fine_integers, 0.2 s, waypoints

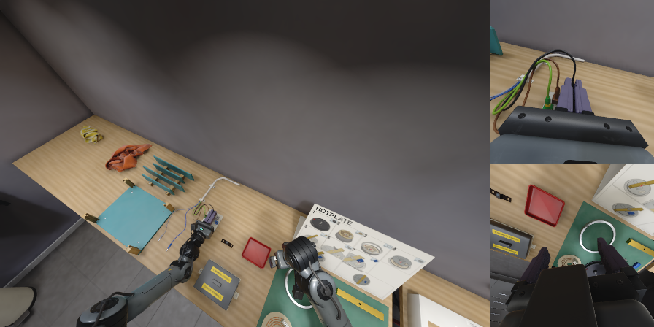R 274 -167 212, 0 0 -100, 0 -100 0, 94. L 553 117 52, 84 -50 -19, -51 -86 0, 7. Base. Camera 232 -10 918, 58 -8 -81, -14 -99 0
27394,-16682,21154,-31415,-6,-3,9400,55313,11670,5188,21191,-5759,17423,707,0,0,0

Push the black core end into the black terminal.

27401,-16706,21175,-31416,-6,-6,9400,55315,11671,4795,21243,-5800,17364,24,-5,-6,0
